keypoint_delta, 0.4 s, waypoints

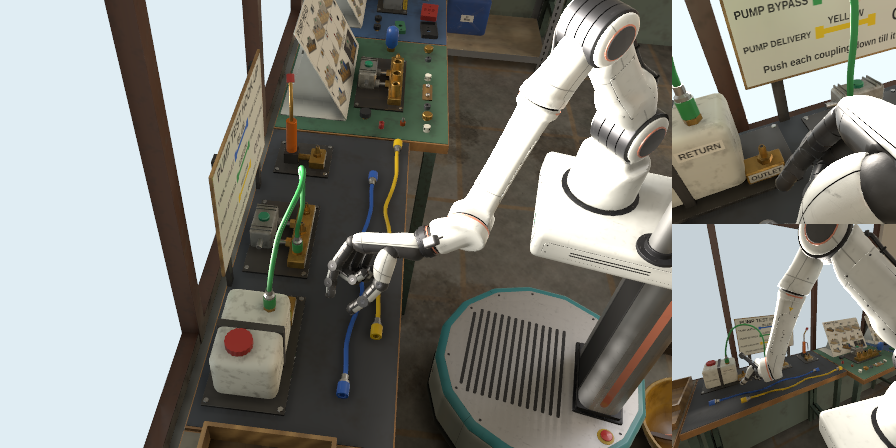R 57 1036 794, -48 71 -51, -76 -5 65, 18, tips 22 38 176, 22 95 178, 9 61 105, -14 58 93, -30 55 84. Camera 1115, 3 72 70, 100 -4 0

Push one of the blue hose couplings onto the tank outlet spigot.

R481501425581507486574510451t500500500i499500500m500500500r500500500l501500500
